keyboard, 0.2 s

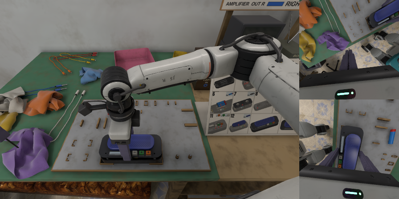R -71 454 241, 0 100 0, 0 0 100, 83. L -353 299 182, 0 100 0, 94 0 -34, 2. Base. Head -19 45. Camera 524, 0 71 71, 100 0 0

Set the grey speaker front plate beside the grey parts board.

R> a24 r13 w20 x10 L> x2
